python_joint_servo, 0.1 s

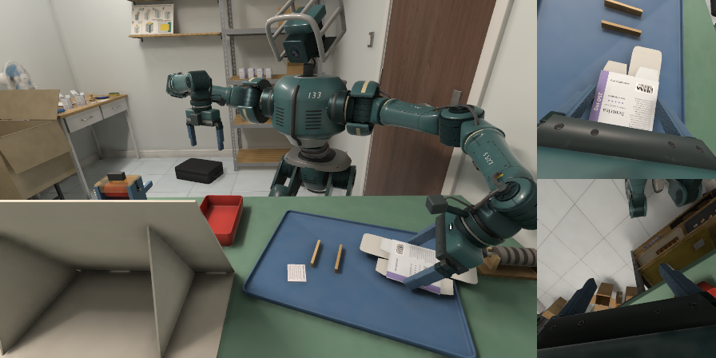R joints 118 66 -98 128 -70 97 -118, 332 -249 124, 0 0 -100, -2 100 0, 110. L joints 97 55 -110 46 -45 93 -98, 518 427 33, -8 -55 -83, -99 -2 11, 102. Torso joints 250. Base. Camera 1014 382 424, -78 -44 -44, -48 88 -3
right.servo_j([2.051, 1.152, -1.705, 2.238, -1.229, 1.690, -2.065])
right.gripper.move(0.110)
left.servo_j([1.692, 0.955, -1.927, 0.809, -0.778, 1.629, -1.712])
left.gripper.move(0.102)
torso.move(0.250)
base.move(0.000, 0.000, 0.000)

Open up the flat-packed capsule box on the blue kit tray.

left.servo_j([1.746, 0.932, -1.912, 0.775, -0.790, 1.694, -1.679])
left.gripper.move(0.101)
